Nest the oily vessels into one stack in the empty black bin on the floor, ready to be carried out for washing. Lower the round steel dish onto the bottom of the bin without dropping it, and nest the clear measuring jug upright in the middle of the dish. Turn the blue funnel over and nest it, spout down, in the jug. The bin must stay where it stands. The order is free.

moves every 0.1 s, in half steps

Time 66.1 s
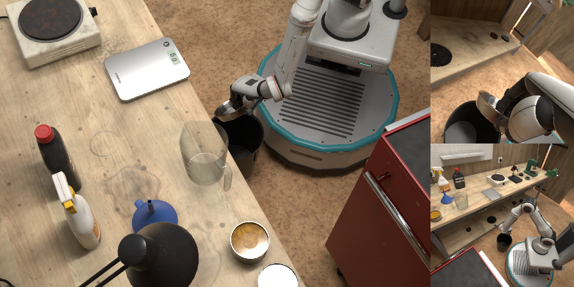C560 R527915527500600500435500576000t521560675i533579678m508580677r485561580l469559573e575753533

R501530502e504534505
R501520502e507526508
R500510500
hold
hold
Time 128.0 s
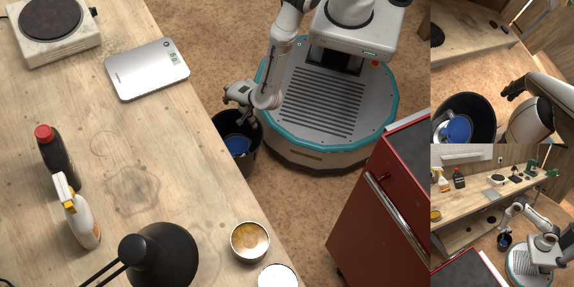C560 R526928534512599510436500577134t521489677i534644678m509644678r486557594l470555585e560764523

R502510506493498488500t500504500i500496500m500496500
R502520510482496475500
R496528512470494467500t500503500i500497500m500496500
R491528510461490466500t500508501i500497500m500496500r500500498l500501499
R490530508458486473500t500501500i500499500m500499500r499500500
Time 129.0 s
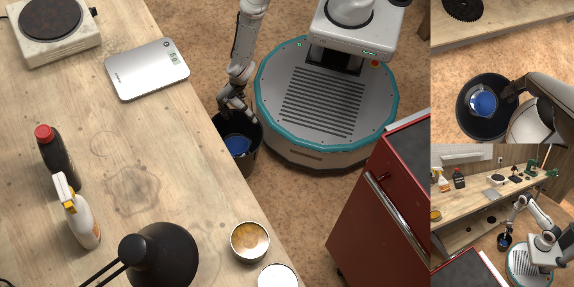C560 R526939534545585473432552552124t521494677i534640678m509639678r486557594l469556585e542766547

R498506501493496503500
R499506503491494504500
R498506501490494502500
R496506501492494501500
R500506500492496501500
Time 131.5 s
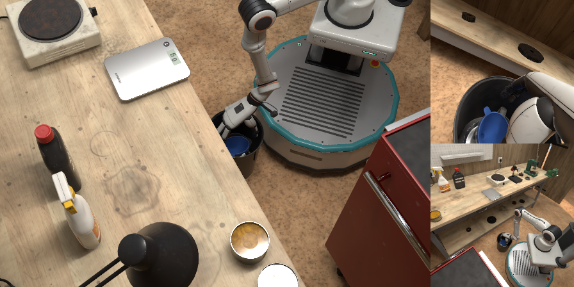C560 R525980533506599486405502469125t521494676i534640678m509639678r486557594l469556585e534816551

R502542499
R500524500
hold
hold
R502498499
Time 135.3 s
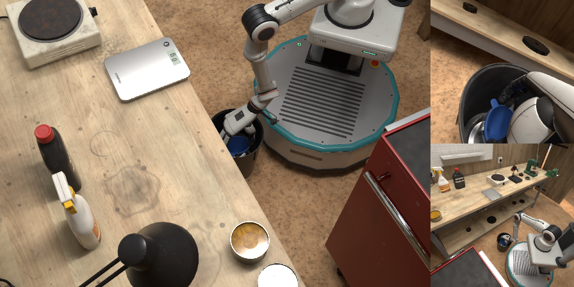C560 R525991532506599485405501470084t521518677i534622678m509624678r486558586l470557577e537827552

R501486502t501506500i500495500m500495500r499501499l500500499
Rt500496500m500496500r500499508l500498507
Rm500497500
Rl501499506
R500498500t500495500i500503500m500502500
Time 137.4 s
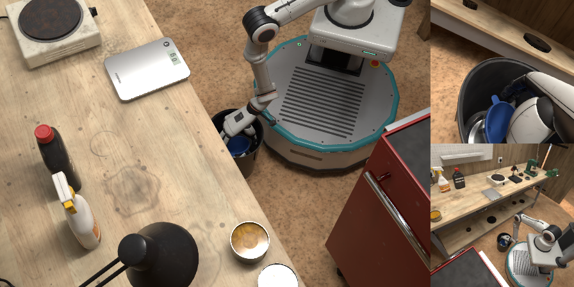C560 R525995533506599485405502470121t521495677i534637678m509638678r486557594l470555585e538830553

hold
Rm500499500
Rt500506500i500495500m500494500
Rt500511500i500490500m500489500
Rt500511500i500490500m500489500
Rt500510500i500490500m500503500
Rt500501500i500502500m500500499
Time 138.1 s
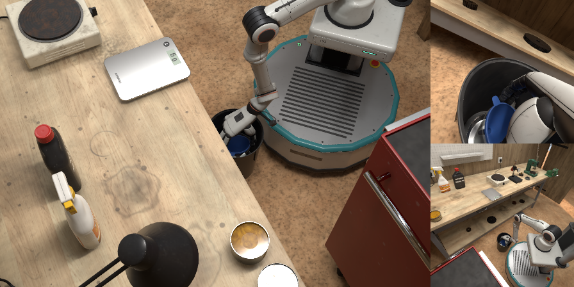C560 R525995533506599485405501470101t522505677i534625678m509630678r486557594l470555585e538830553

Rt500504500i500503500m500496499r500501497l500501497
Rt500506500i500501500m500490499r500500496l501500496
Rt500504500i500499500m500496500r500500496l501501496
Rt500508500i500496500m500493500r500500496l501501496
Rt500509500i500496500m500492500r500500496
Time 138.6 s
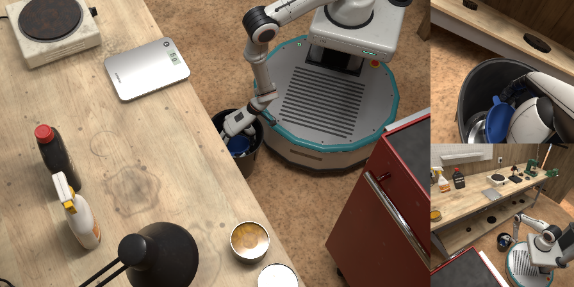C560 R525995533506599485405501470098t522508677i534625679m509629677r486557588l470557579e538830553

Rt500511500i500496500r500501496l500501497
Rt499512500i500496500m500490500r499501496l500501497
Rt499513500i500496500r499501496l500501497
R500500500500498500500m500489500r499501496l500501497
Rl500501497
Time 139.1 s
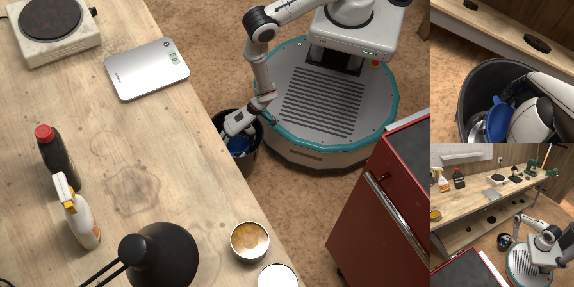C560 R525995533506599486405501469094t522509677i534620678m509629678r486558582l469558574e538830553

R500500500500500500500
Rr500502498
hold
R502496499
R502490499
R499486498
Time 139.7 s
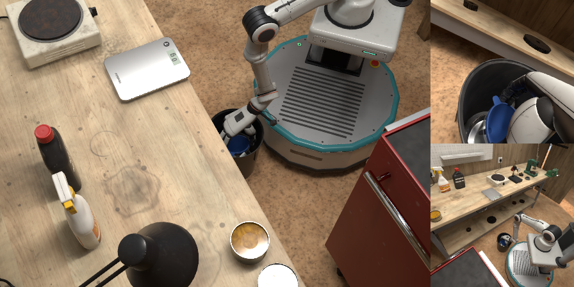C560 R525994533506599485405501469093t522509677i534620679m509629678r486560580l469559573e538829553

R500486500
R500484500
R500484500
R500490500
R500496500
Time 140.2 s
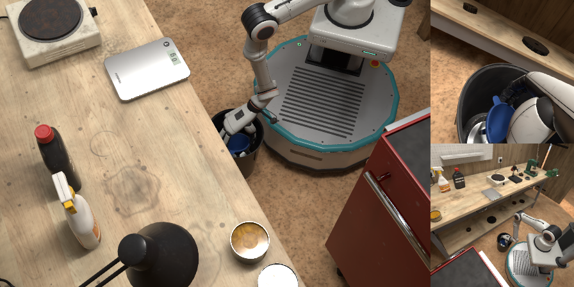C560 R525991533506599486405501469093t522509677i534620679m509629678r486560580l469559573e537826552

hold
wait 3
R500498500503500501500
hold
R499500498503500501500
R499500498503500501500
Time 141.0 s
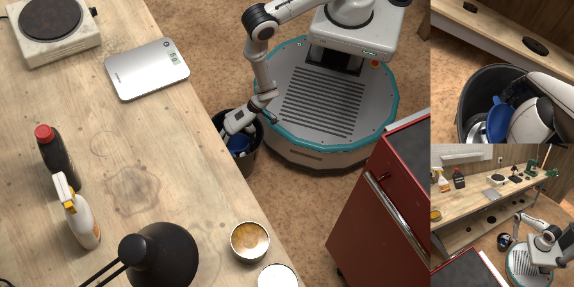C560 R525991533505599487405501469093t522510677i534620679m509629678r486560580l469559573e537826551

R502500499503500501500
R502498499505500502500
hold
R501500497505500502500
hold
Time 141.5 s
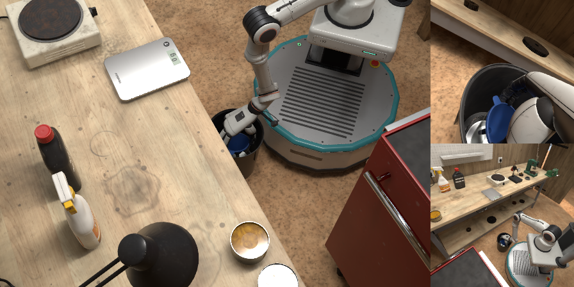C560 R525991533504599491405501469093t522510677i534620679m509629678r486560580l469559573e538826548

R502500499504500500500
R499498498505500502500
R499498498
R502500499503500503500
R502500499505500502500
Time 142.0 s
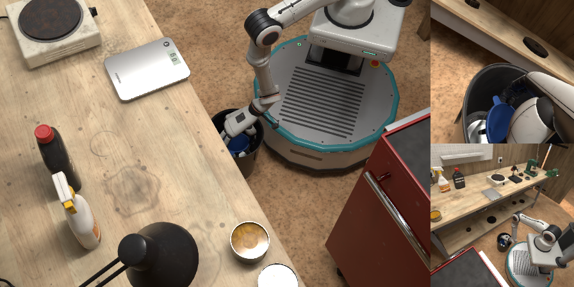C560 R525991533502600494405501469093t522510677i534620679m509629678r486560580l469559573e540826545

R501500497
R501500497504500500500
R502500499505500502500
R499498498505500502500
hold
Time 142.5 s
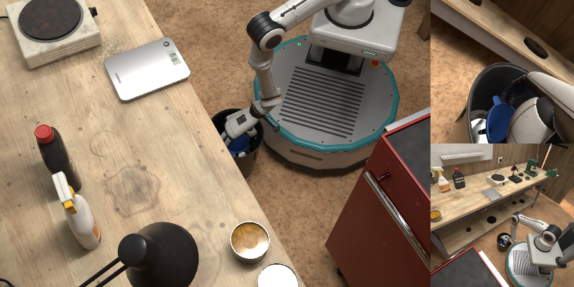C560 R525992533501600499405501469093t522510677i534620679m509629678r486560580l469559573e541825542

R500500500503500501500
R502500499505500502500
hold
R501500497503500501500
R500500500503500501500
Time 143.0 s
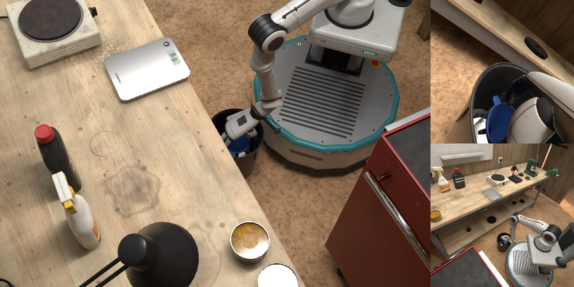C560 R525992533500600502405501470093t522510677i534620679m509629678r486560580l469559573e543826539

R500500500505500502500
hold
R502500499503500501500
R502500499503500501500
R501500497505500502500
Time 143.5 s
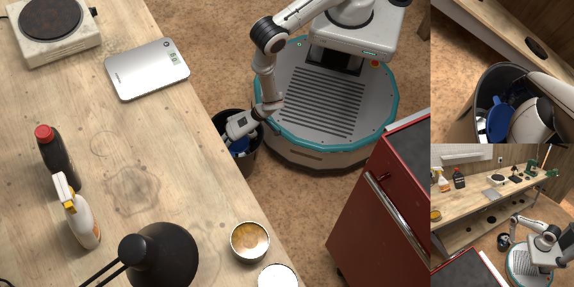C560 R525992533499600505405501470093t522510677i534620679m509629678r486560580l469559573e544826537

hold
R500500500503500501500
R500500500504500500500
R502500499505500502500
hold
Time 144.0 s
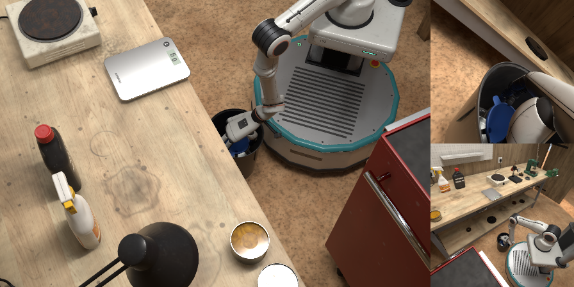C560 R525993532498600509405500470093t522510677i534620679m509629678r486560580l469559573e546826535

R502500499503500501500
R500500500504500500500
R500500500
R501500497503500503500
R501500497503500503500
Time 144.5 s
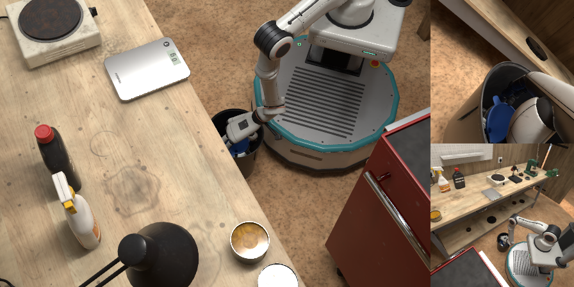C560 R525993533497599512405500470093t522510677i534620679m509629678r486560580l469559573e547826533

R500500500503500501500
R500498500504500500500
R502500499t501513500m499489499r500501499
R501500497503498503500
R500502500
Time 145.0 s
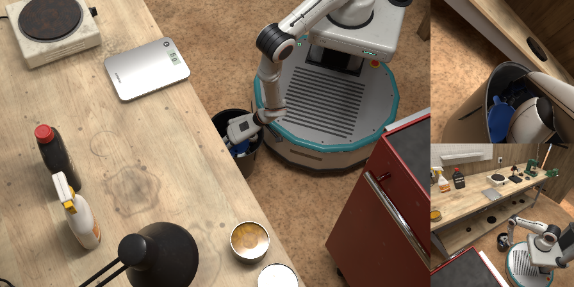C560 R526993532495599515405500469093t522510677i534620679m509629678r486561579l469559572e549827531

R500504500503500501500
R501508502
R502508499
R500508500
Rt499512500
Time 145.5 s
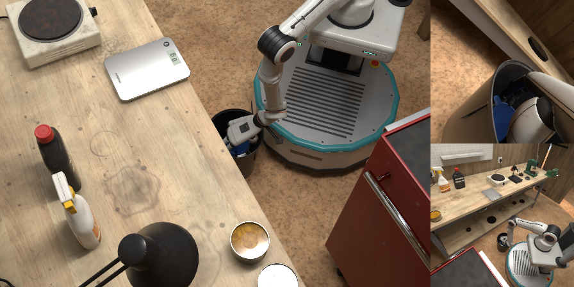C560 R525995532495599516405500469093t523510677i534620678m508628678r486561579l469559572e550829530

hold
hold
hold
hold
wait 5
Rt499510500m501491499
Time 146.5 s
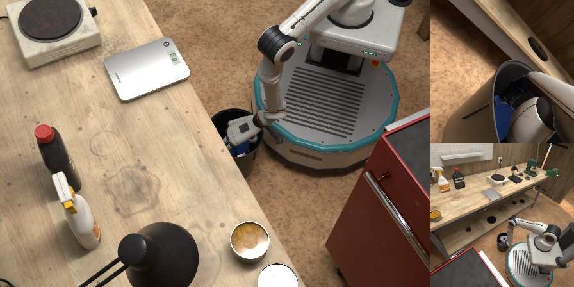C560 R525995532495599516405500469093t522510677i534620678m508629678r486561579l469559572e550829530

Rt500504500m500496500
Rt500499500i500501500m500501500
hold
Rt500498500i500502500m500501500
Rt500498500i500503500m500502500
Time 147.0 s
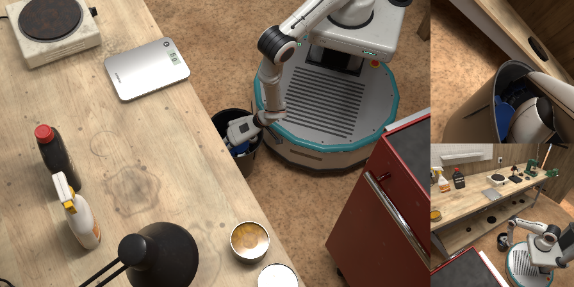C560 R525996532495599516405500469098t521507677i534621678m508631678r486561579l469559572e550829530

Rt500495500i500506500m500504500r500500501l500500501
Rt500489500i500513500m500509500r500499502l501497504
Rt500491500m500506500r500497509l501497508
Rt500495500m500502500r500498506l500499505
Rm500497500l500500503
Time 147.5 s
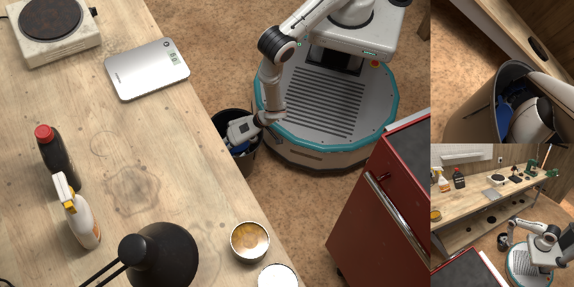C560 R525996532495599516405500469118t521497677i534635679m508638678r486558587l469556579e550829530

R500486500t500501500r500498505l501500502
R500470500
R498446501497500499500l501500502
R497426503495500498500r500500503l500500502
R493406505492500497500l500500503
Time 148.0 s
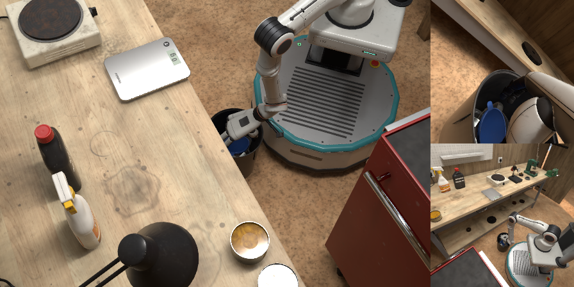C560 R525982533495599514405500469116t521498677i534635679m508636678r486556593l469556582e546819530

R493394509490500495500r500501502
R493388509488500496500
R494390507487500494500l501499501
R493390505487500494500
R493390505487500494500
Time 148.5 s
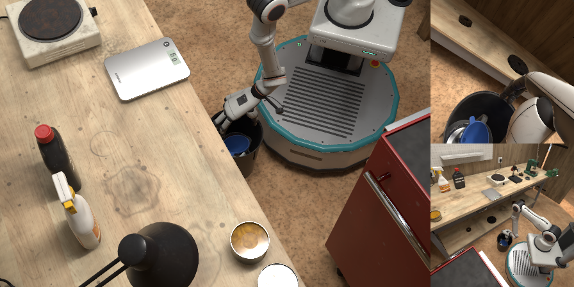C560 R523953534498600502405499469116t521498677i534635679m508636678r486557594l470555585e540790538

R498392505487500494500
R502394510490500495500
R506410510492500495500
R508434510492500497500
R507460506495500498500
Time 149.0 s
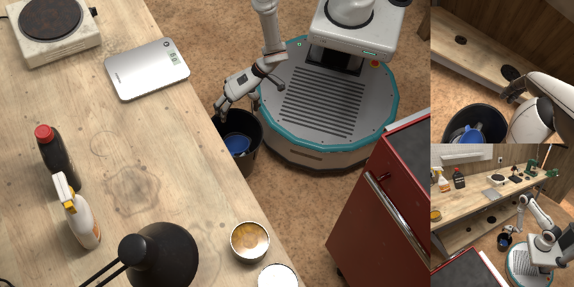C560 R524930535501600494405499469116t521498677i534635679m508636678r486557594l470555585e542765549

R503484503
hold
hold
R496524500497502499500t500497500i500503500m501502500
R490552502495502498500
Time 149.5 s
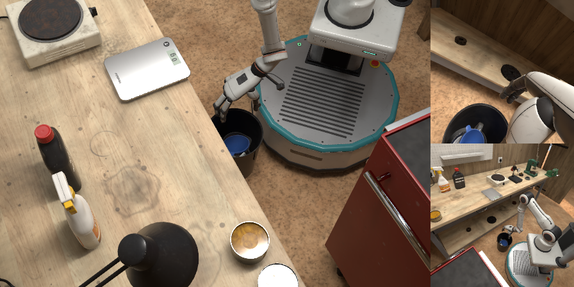C560 R524933535502600492405500470119t521496677i534637678m509637678r486557594l470555585e541765550

R489578504494502496500t500498500m500502500
R490592506493502498500
R496602506493504498500
R504604505493504498500
R509598501495502498500
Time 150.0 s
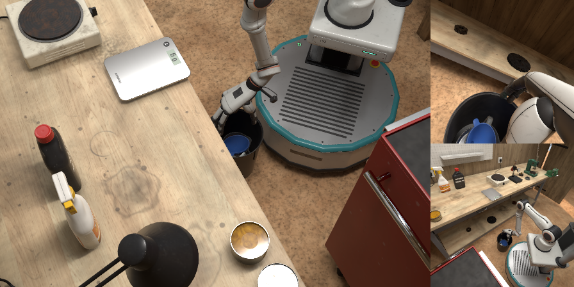C560 R523959536506599486404502472121t521495677i534638678m509638678r486557594l470555585e533791553

R511594496496502500500
R510586494
R510580494
R505572496501500502500
R504564499
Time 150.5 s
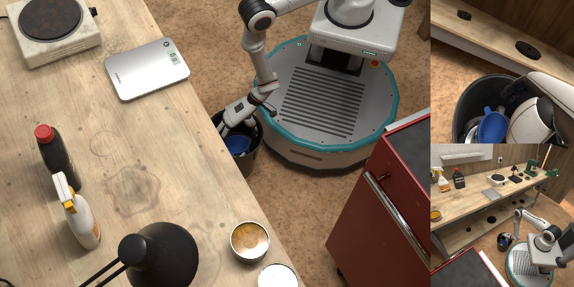C560 R525981534506599485404502472121t521495677i534638678m509638678r486557594l470555585e534815552

R503548501
R503534501
R500516500
hold
hold
hold
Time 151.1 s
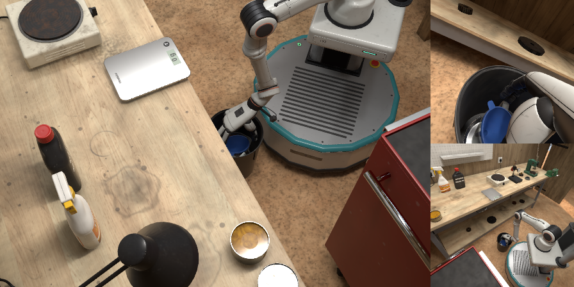C560 R525988534506599485404501472121t521495677i534638678m509638678r486557594l470555585e536823553

R502510499
R501524497
R501530497
R500524500
R500518500
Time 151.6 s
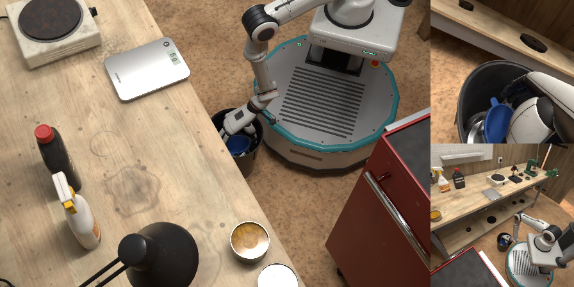C560 R525994534506599485404501472121t521495677i534638678m509638678r486557594l470555585e538829553

R500512500
R500506500
hold
hold
Rt500501500m500498500
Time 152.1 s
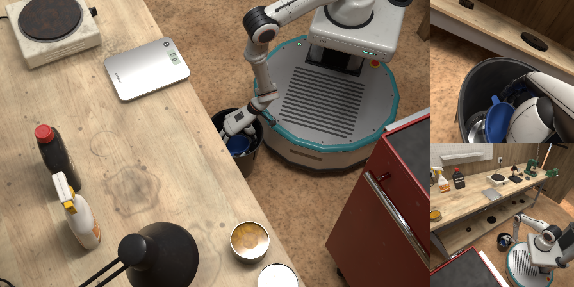C560 R525995534505599485404501472121t521495677i534638678m509638678r486557594l470555585e538831553

Rt500507500i500494500m500493500
Rt500512500i500490500m500488500
Rt500511500i500490500m500488500
Rt500510500i500490500m500502500
Rt500502500i500502500m500499500
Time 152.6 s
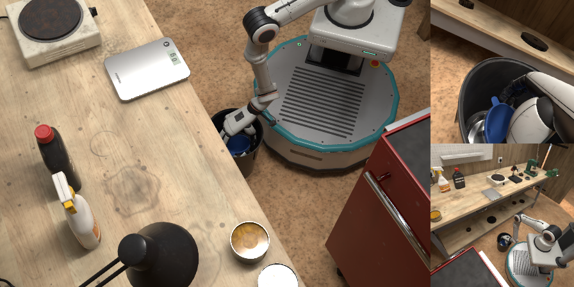C560 R525995534505599485404501472101t522505677i534625679m509630678r486557594l470555585e538831553

Rt500505501i500503500m500495500r499501497l500501497
Rt500508501i499501500m500489500r500500496l501500496
Rm500491499r500500496l501501496
Rt500510500i500496500r500500496l501501496
Rt499510500m500492500r500500496l501501496
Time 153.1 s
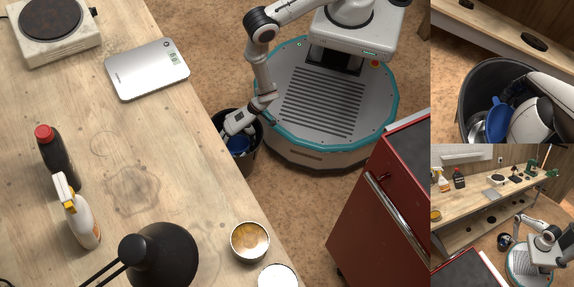C560 R525995534505599485404501472098t522507677i533626679m509628677r486557589l470556580e538830553

Rt499511500i500497500m500492500r500500496
R500500500m500490500r500501496l500501497
Ri500498500r499501496l500501497
hold
Rt500511500r499501497l500501497
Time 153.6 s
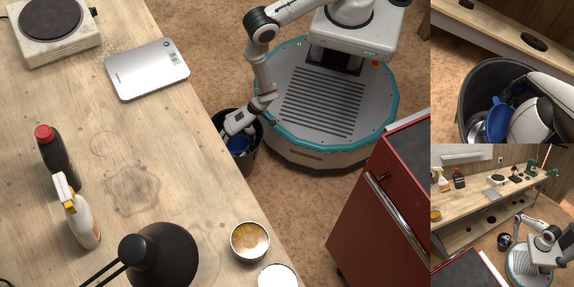C560 R525995534505599485404501472096t522508677i533622679m509628678r486558583l470558575e538830553

hold
R501500497
R502500493i500499500m500489500r500502498l500501499
R501500491
R501500491
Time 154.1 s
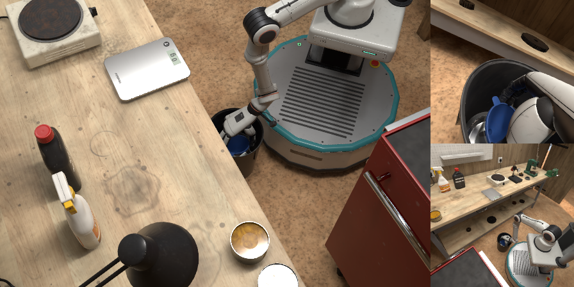C560 R525995533505599485404501472095t522509677i533621679m509628678r486560580l469559572e539830551

R502496493
R500490496
R501486497
R500484500
R500486500
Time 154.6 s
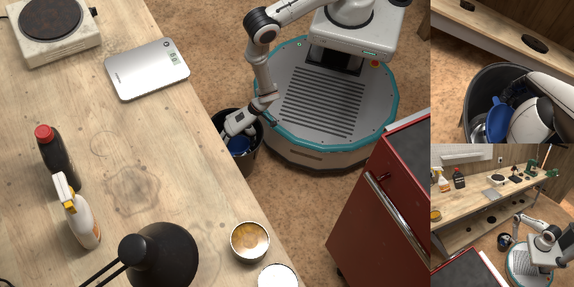C560 R525993532505599485404501472094t522509677i533621679m509628678r486560580l469560572e538828550

R500486500
R502490499
hold
hold
hold
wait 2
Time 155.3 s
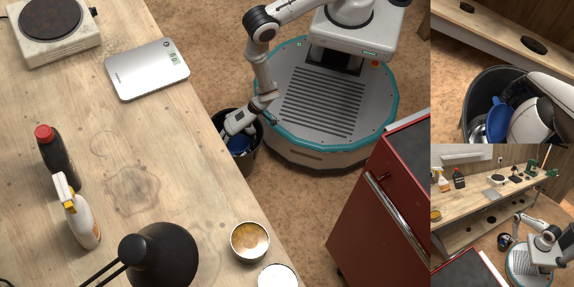C560 R525991532506599485404501472094t522509677i533621679m509628678r486560580l469560572e538826550

R500498500503500501500
R500500500505500502500
hold
R502500499505500502500
R501498497505500502500
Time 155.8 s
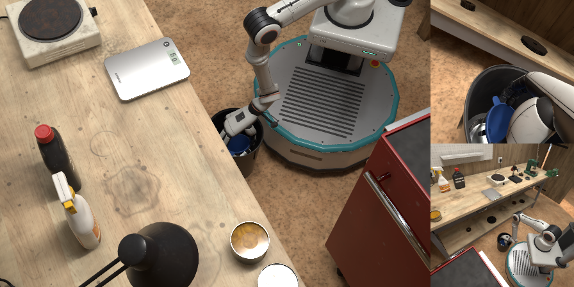C560 R525991532504599489404501472094t522509677i533621679m509628678r486560580l469560572e539826547

R501500497505500502500
R500500500507500502500
R502500499508500503500
R501498497508500503500
R504500499508500503500
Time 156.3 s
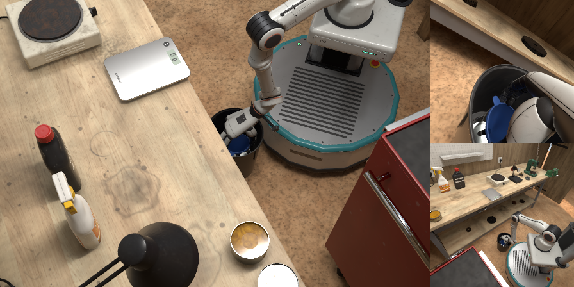C560 R525991532502600495404500472094t522509677i533621679m509628678r486560580l469560572e541826543

R501500497505500502500
R502500499505500502500t499511500r500501499
R500500500508500503500
R502500499508500503500
R501500497505500502500
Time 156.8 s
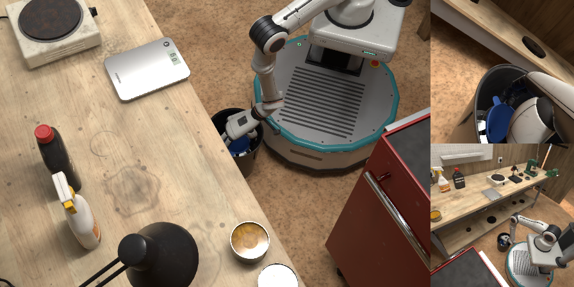C560 R525992532499600501404500473094t522509677i533621679m509628678r486561579l469560572e543826538

R501500497505500502500
R500500500505500502500
R500500500505500502500
R500500500505500502500
R502500499505500502500
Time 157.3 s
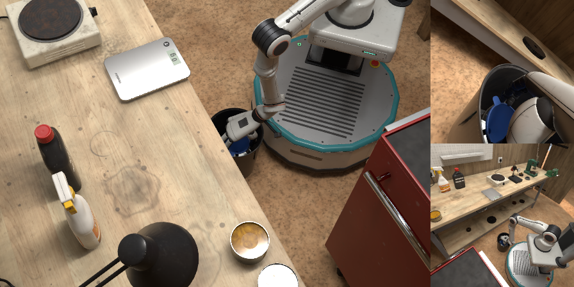C560 R525992532498600506404499473094t522509677i533621679m509628678r486561579l469560572e545826535

R502502499505500502500
R502502499507500502500
R500500500507500502500
R500500500505500502500
R502500499505500502500
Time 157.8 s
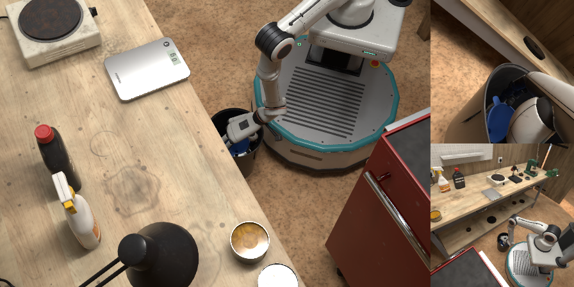C560 R525993532496599511404499473094t522509677i533621679m509628678r486561579l469560572e548826532

R502500499506500504500
R500500500506500504500
R500502500505500502500
R502502499505500502500
R502502499505500502500
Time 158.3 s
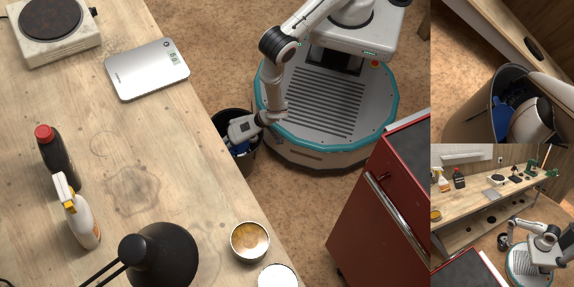C560 R526993532493598516404498473094t522509677i533621679m509628678r486561579l469560572e550827529

R503504501504500500500
R501506502503500501500
R500508500
R499508498
R500506500
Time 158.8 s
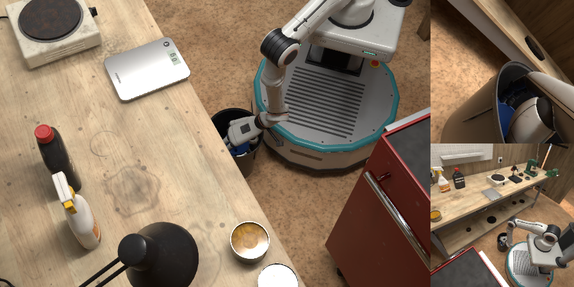C560 R525995532493598518404498473095t521509677i533621679m509628678r486561579l469560572e552829528

hold
hold
hold
hold
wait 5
Rt502511500i500499500
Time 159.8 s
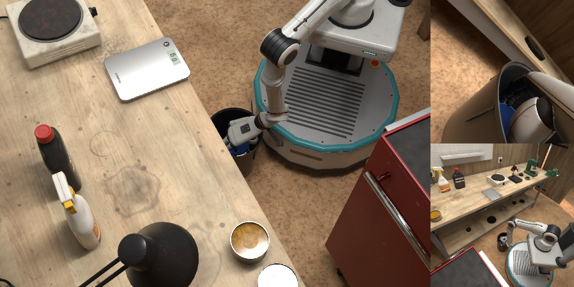C560 R525995532493598518404498473095t521509677i533622678m509628678r486561579l469560572e552830528

hold
hold
hold
hold
hold
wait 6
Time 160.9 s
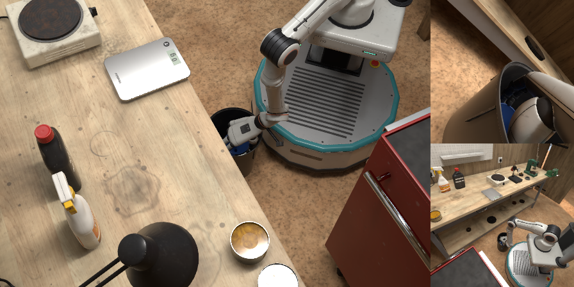C560 R525995532493598518404498473094t522509677i533622678m509628678r486561579l469560572e552830528

hold
hold
hold
hold
hold
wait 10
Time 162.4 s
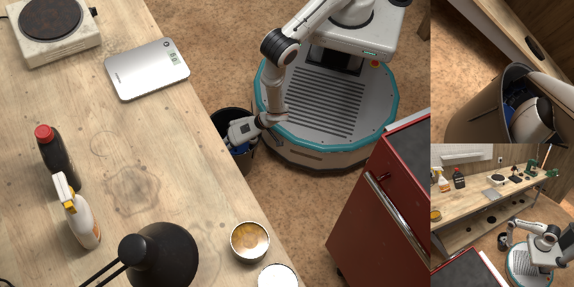C560 R525995532493598518404498472094t522509677i533621678m509628678r486561579l469560572e552830528

Rt501510500m499490499
R503500501t500504500m500495500
Rt500499500i500501500m501500500
Rt500499500m501501500
Rt500498500i500502500m500502500
Rt501498500i500503500m500502500
